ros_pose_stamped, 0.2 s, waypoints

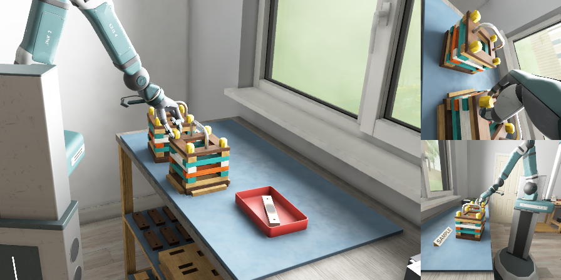R 314 -348 177, -17 -35 -92, 90 -43 0, 18, tips 15 24 124, 15 70 126, 6 44 74. Base. Camera -1036 -507 714, 92 3 -38, 4 -100 3
pose: {position: {x: 0.3141, y: -0.3476, z: 0.1774}, orientation: {x: 0.830, y: 0.521, z: -0.167, w: 0.105}}
gripper: {position: 0.0176}
thumb: {thumb_x: 0.0150, thumb_y: 0.0241, thumb_z: 0.1240}
index: {index_x: 0.0153, index_y: 0.0699, index_z: 0.1257}
middle: {middle_x: 0.0065, middle_y: 0.0435, middle_z: 0.0743}
base: {forward: 0.0000, left: 0.0000, turn_left: 0.000}

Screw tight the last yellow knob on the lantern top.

pose: {position: {x: 0.3145, y: -0.3470, z: 0.1774}, orientation: {x: 0.832, y: 0.520, z: -0.165, w: 0.104}}
gripper: {position: 0.0097}
thumb: {thumb_x: 0.0150, thumb_y: 0.0341, thumb_z: 0.1250}
index: {index_x: 0.0153, index_y: 0.0639, index_z: 0.1257}
middle: {middle_x: 0.0065, middle_y: 0.0435, middle_z: 0.0744}
